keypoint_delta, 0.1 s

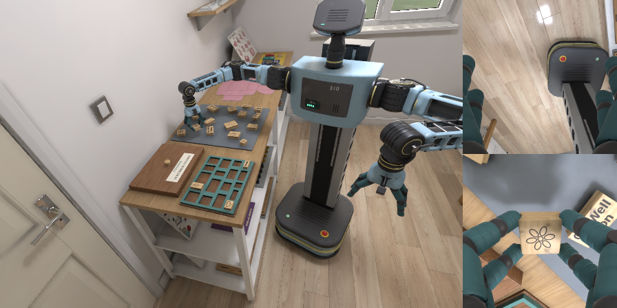R -285 694 1108, 0 100 0, 84 0 54, 33, tips 18 -24 131, 19 25 131, -19 25 131, -19 -24 131. L 359 596 450, 0 100 0, -80 0 60, 112, tips 19 66 131, 19 -66 131, -19 -66 131, -19 66 131. Base. Camera 777, -8 64 77, 99 12 0

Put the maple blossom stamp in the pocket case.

R523500472518500501482500498t500509497i500485495m500485495r500514495 L500500500500499500500500500 B500500500
